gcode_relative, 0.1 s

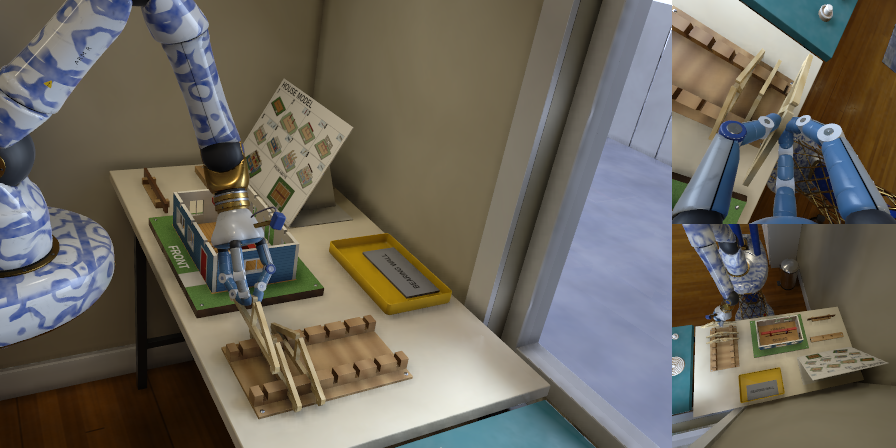R 414 -160 133, 3 -57 -82, -100 -2 -2, 3, tips 0 -12 147, 5 6 145, -5 6 144. Base. Camera 43 -1010 764, 47 76 -46, 88 -46 13

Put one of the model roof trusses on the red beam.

G91 G1 X7.7 Y12.3 Z11.6 A0.9 B-0.9 C3.2 S9.8
